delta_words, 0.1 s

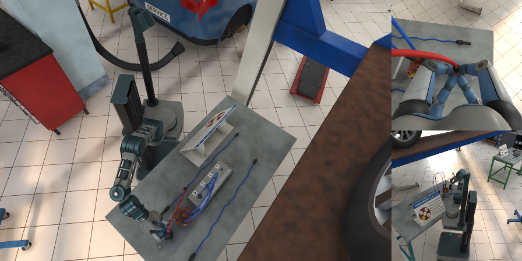R -108 1215 123, 55 77 -33, -83 45 -33, 12, tips 0 -21 156, 21 0 156, 0 10 151, -10 0 152. Base. Camera 1363, 4 86 52, 100 -4 0

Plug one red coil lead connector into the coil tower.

R down 4 away 1 tipaway 1 close 12t500510496i482500491m500495497r505500497 B500500500
